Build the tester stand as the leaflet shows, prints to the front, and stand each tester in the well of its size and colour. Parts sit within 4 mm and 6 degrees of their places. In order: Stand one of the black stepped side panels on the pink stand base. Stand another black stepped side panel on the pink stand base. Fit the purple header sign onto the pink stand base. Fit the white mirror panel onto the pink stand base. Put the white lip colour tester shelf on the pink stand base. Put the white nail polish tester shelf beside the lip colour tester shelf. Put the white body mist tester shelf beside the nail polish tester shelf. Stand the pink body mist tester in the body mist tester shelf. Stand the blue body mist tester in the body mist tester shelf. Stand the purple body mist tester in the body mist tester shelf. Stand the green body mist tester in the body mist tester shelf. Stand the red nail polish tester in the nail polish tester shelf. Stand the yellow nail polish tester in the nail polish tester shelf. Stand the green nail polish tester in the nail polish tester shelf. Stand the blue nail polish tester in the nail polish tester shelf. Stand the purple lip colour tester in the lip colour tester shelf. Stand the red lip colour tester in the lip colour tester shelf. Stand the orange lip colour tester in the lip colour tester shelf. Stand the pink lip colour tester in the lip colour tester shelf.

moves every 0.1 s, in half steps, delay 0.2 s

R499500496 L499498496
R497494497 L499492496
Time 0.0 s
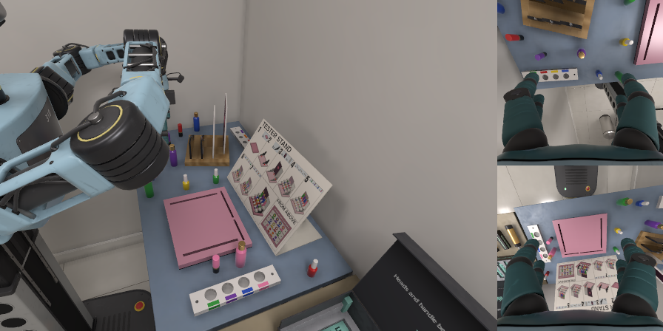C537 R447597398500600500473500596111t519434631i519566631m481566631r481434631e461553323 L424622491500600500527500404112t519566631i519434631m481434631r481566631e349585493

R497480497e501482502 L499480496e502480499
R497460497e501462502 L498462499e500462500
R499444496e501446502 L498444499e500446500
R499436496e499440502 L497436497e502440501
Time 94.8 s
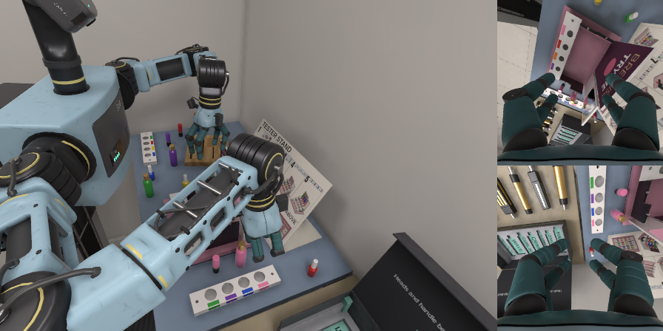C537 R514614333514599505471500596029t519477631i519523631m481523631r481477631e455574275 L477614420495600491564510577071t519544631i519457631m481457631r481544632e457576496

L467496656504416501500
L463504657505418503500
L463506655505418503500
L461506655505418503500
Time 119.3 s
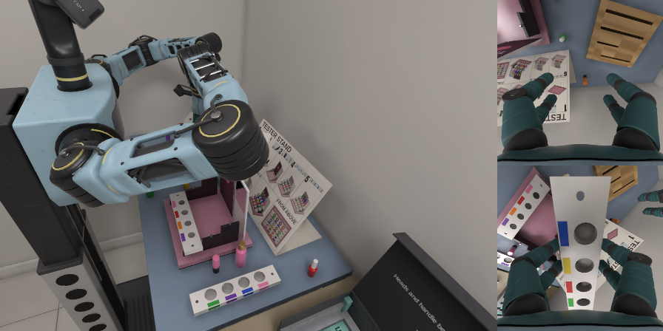C537 R479601423514594530539467586049t519468630i519534631m481533631r481468631e496553334 L479614484515599503471501596074t518545631i519455631m481455631r481546631e405579517

R448542468477564521500e493484537
R451564470479562522500
R460586473485556521500
R472604481490544515500
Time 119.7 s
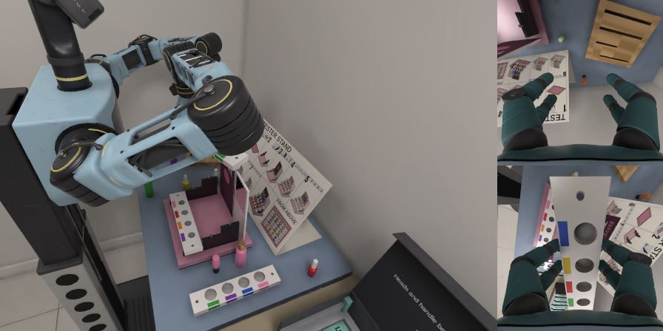C537 R470605418512599511572484568049t519468630i519534631m481533631r481468631e494548341 L479614485515599504471500596074t518545631i519455631m481455631r481546631e405578517

R482614486493530512500 L499498496
R490620492496520507500e518542528
R495620495497514505500e516544529
R499620496499510502500e515546531
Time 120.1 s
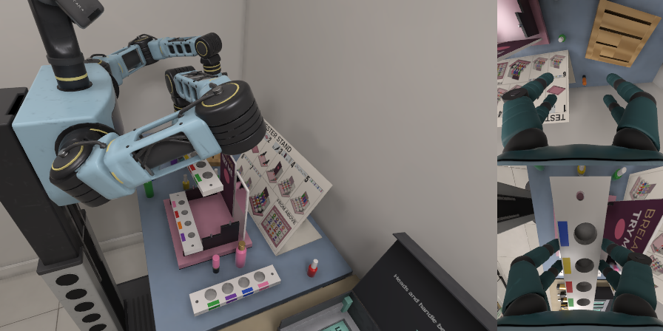C537 R464625414503600501589497545049t519468630i519534631m481533631r481468631e497555348 L479614485515599504471500596074t518545631i519455631m481455631r481546631e405578517

R501612498501506502500
R501600498
R501588498502502499500
R504580499
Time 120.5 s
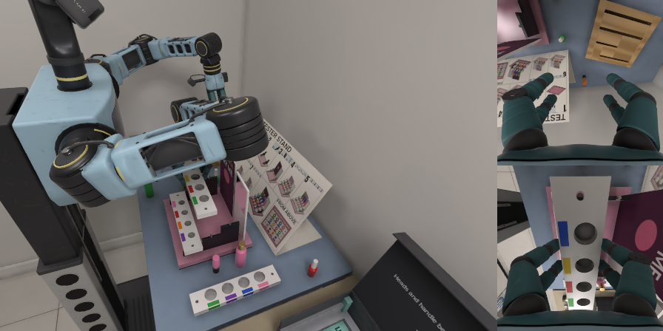C537 R464643414501600499592499539049t519468630i519534631m481533631r481468631e499560352 L479614484515599504471500596074t518545631i519455631m481455631r481546631e405578517

R504570499
R504560501500500500500
R502542499e501520512
hold
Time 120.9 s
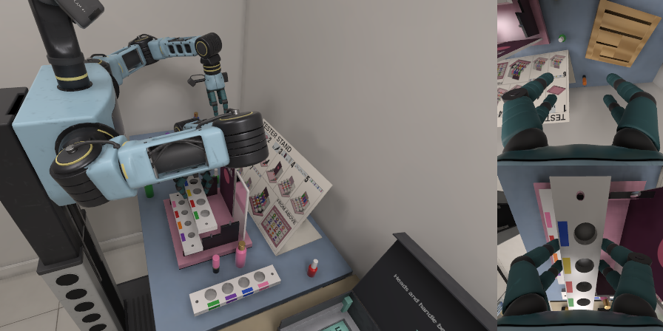C537 R465657414501600500593499538049t519468630i519534631m481533631r481468631e500568356 L479614484515599504471500596074t518545631i519455631m481455631r481546631e405578517

hold
hold
hold
hold
